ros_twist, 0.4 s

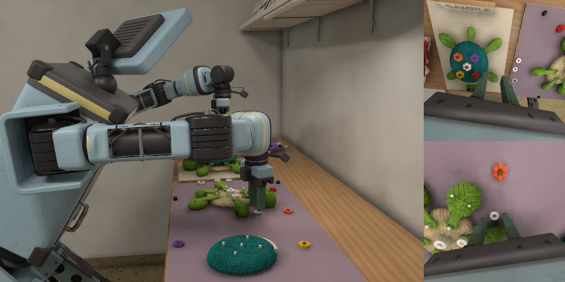R 552 -55 42, 1 0 -100, 30 -95 1, 36. L 506 373 192, 0 -1 -100, -13 -99 1, 28. Base. Camera 353 -1102 440, 7 98 -19, 100 -8 -3

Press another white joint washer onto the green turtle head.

right_twist: {linear: {x: 0.001, y: 0.000, z: -0.034}, angular: {x: 0.00, y: 0.00, z: 0.00}}
right_gripper: {position: 0.036}
left_twist: {linear: {x: 0.000, y: 0.000, z: 0.000}, angular: {x: 0.00, y: 0.00, z: 0.00}}
left_gripper: {position: 0.028}
cmd_vel: {linear: {x: 0.000, y: 0.000}, angular: {z: 0.000}}
